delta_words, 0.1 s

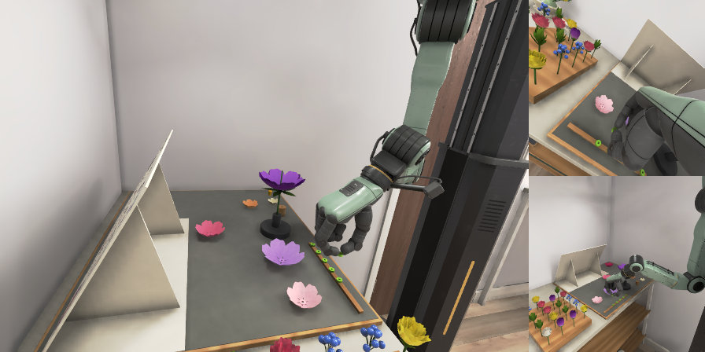R 182 308 465, 1 100 -1, -97 0 -26, 0, tips 22 42 129, 25 67 131, 8 53 85, -13 49 76. Base. Camera 391, 3 31 95, 100 -9 0

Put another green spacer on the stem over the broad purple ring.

R left 22 up 32 away 37 tipaway 0 open 1t500502499i500499499m500500500r500500501 B500500500
